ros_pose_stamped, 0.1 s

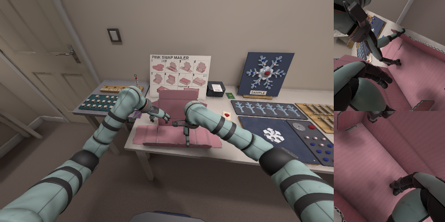R 486 -51 34, -44 -2 -90, 90 3 -44, 81, tips 12 -18 100, 18 91 104, 3 85 105. L 534 91 99, 25 1 -97, -3 100 0, 56, tips 12 -5 105, 17 -74 106, 4 -74 105. Base. Camera 174 9 535, 70 8 -70, 10 -99 -2
right_pose: {position: {x: 0.4864, y: -0.0506, z: 0.0344}, orientation: {x: -0.677, y: -0.701, z: 0.161, w: 0.154}}
right_gripper: {position: 0.0806}
right_thumb: {thumb_x: 0.0120, thumb_y: -0.0177, thumb_z: 0.1002}
right_index: {index_x: 0.0185, index_y: 0.0908, index_z: 0.1036}
right_middle: {middle_x: 0.0031, middle_y: 0.0854, middle_z: 0.1054}
left_pose: {position: {x: 0.5344, y: 0.0911, z: 0.0994}, orientation: {x: -0.016, y: 0.992, z: 0.003, w: 0.124}}
left_gripper: {position: 0.0563}
left_thumb: {thumb_x: 0.0123, thumb_y: -0.0051, thumb_z: 0.1048}
left_index: {index_x: 0.0174, index_y: -0.0745, index_z: 0.1056}
left_middle: {middle_x: 0.0038, middle_y: -0.0736, middle_z: 0.1050}
base: {forward: 0.0000, left: 0.0000, turn_left: 0.000}

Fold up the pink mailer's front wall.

right_pose: {position: {x: 0.4877, y: -0.0514, z: 0.0243}, orientation: {x: -0.674, y: -0.699, z: 0.173, w: 0.167}}
right_gripper: {position: 0.0681}
right_thumb: {thumb_x: 0.0147, thumb_y: 0.0152, thumb_z: 0.1067}
right_index: {index_x: 0.0183, index_y: 0.0893, index_z: 0.1038}
right_middle: {middle_x: 0.0042, middle_y: 0.1015, middle_z: 0.1029}
left_pose: {position: {x: 0.5365, y: 0.0912, z: 0.0976}, orientation: {x: -0.016, y: 0.992, z: 0.003, w: 0.123}}
left_gripper: {position: 0.0568}
left_thumb: {thumb_x: 0.0125, thumb_y: -0.0047, thumb_z: 0.1048}
left_index: {index_x: 0.0174, index_y: -0.0747, index_z: 0.1056}
left_middle: {middle_x: 0.0038, middle_y: -0.0737, middle_z: 0.1050}
base: {forward: -0.0001, left: 0.0000, turn_left: 0.000}
